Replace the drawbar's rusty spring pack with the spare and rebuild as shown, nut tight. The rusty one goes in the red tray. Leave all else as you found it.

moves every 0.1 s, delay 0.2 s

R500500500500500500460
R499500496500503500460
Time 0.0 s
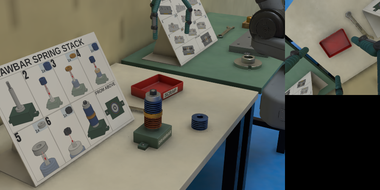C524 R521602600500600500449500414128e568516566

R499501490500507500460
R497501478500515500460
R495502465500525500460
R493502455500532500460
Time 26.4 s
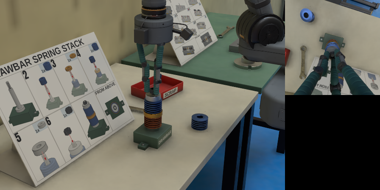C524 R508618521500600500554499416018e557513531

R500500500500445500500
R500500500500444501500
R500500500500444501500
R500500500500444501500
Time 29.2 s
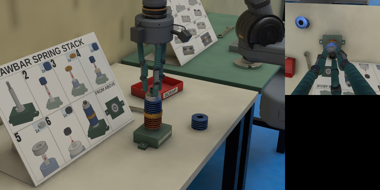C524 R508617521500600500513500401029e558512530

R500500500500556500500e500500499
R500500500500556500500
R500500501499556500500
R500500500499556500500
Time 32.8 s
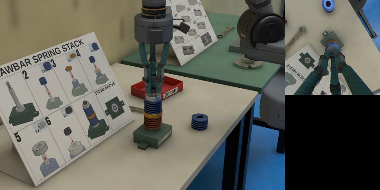C524 R508617521500600500593500464018e558513532

R500496499500446501500
R500497500500465500500
R500500500500487500500
hold
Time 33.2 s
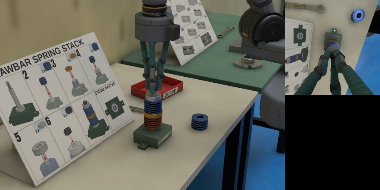C524 R508616521500600499591500542018e559514534

hold
R501494500500501500500
R500488499500502500500
R499484492500503500500
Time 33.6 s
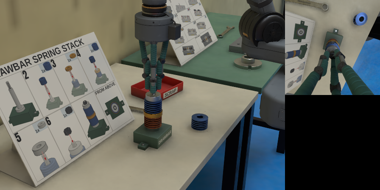C524 R508616521500600499589500546018e559514534

R499484484501504500500
R498489471501505500500
R497497459500506499500
R496503452500507499500
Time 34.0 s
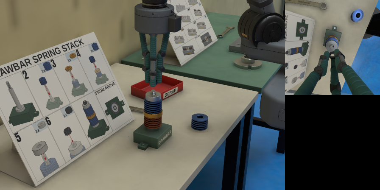C524 R508610516499600500591500542018e561513532

R496509450500508500500
R497519458499508501500
R498530468499508501500
R499541483499508500500
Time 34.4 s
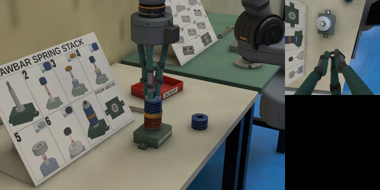C524 R506612496500600501595499531018e555514521

R499549492499507500500
R499552498499507501500
R500551501499507501500
R501547502499507501500
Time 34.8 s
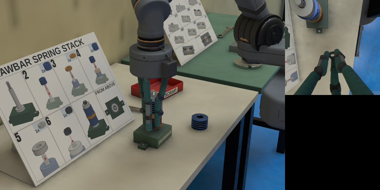C524 R506630489501600501598499521018e547519513

R500542502499505500500
R500531501499504500500
R500520501
R500513501
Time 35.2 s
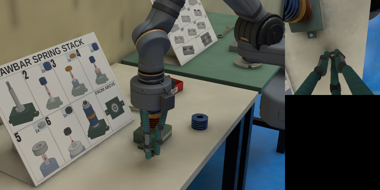C524 R506650489501600500599499512018e538528508

R500510501
hold
hold
R500502500501500500515
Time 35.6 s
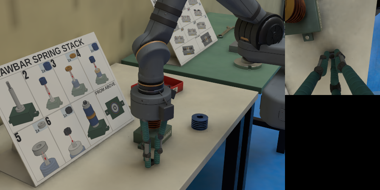C524 R506655489500600499599500510018e534532506

hold
R500501500500500500500
hold
hold
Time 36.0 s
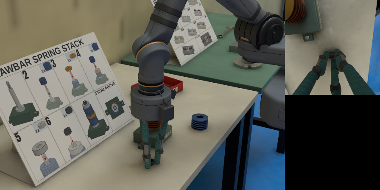C524 R506655489500600500599500510026e534532506

hold
hold
R500496500
R500488501
R500475501
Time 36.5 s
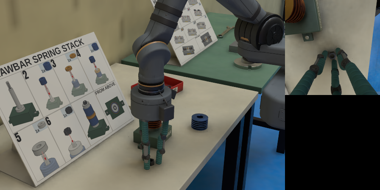C524 R506655489500600500599500510032e534532506

R500463500500500500527
R500455500
R500450500
R500449501
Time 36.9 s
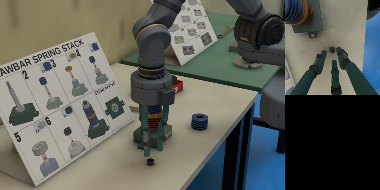C524 R506643489500600500599500510036e539526509

R500449503
R501453511
R502460521
R502472534
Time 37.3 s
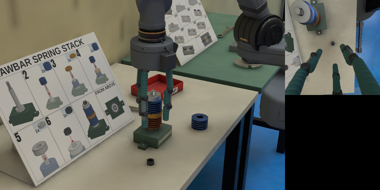C524 R506621490500600500599500510060e549518514

R502483544
R503493549
R504499548
R503505538
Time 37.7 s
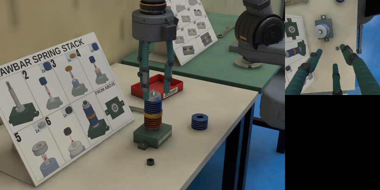C524 R507610506500600499599500510060e557513524

R502510527
R501519514
R500525505501500500495
R500523501
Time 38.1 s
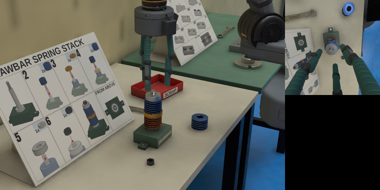C524 R508613521500600499599500510060e560513533

R500516500500500501460
R500508500500500501460
R500503500500500500460
R499500499500500500460
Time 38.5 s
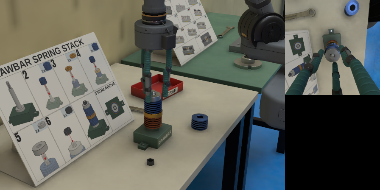C524 R508622521500600500599500510047e556514532

R500500499500500500460
R500500500500500500460
hold
hold
